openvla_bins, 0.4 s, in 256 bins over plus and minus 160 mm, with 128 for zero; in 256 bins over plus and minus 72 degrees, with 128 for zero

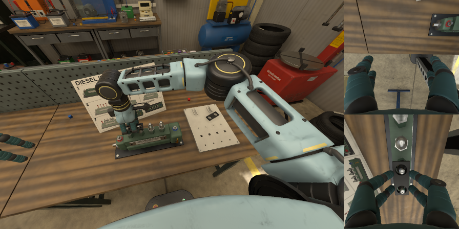R -172 53 499, 0 62 78, 20 77 -61, 29, tips 19 -23 130, 19 22 131, -19 23 131, -19 -23 131. L -444 106 285, 0 62 78, 98 -17 14, 112, tips 19 66 131, 19 -66 131, -19 -66 131, -19 66 131. Base. Head -13 52. Camera 596, 0 -62 -78

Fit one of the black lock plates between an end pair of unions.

127 129 128 128 128 128 32 128 128 128 128 128 128 128 128 128 128 128 128 128 128 128 128 128 128 255 128 128 128 128 128 128 128 128 128 128 128 128 128 128 128 128 128
